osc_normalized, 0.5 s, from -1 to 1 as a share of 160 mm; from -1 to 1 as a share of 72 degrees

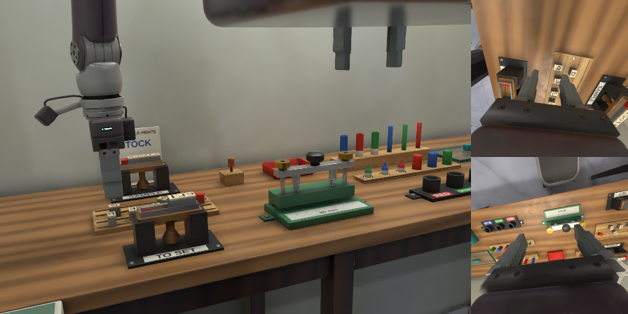R 324 -134 282, 0 0 -100, 0 100 0, 94. L 450 289 89, 0 -1 -100, 100 -1 0, 44. Base. Camera -267 331 309, 91 -34 -25, -36 -93 -3

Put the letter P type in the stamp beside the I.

[0.000, 0.002, 0.000, 0.000, 0.000, 0.000, -1.00, 0.096, 0.080, -0.156, 0.002, 0.000, 0.000, 0.07, 0.000, 0.000, 0.000]
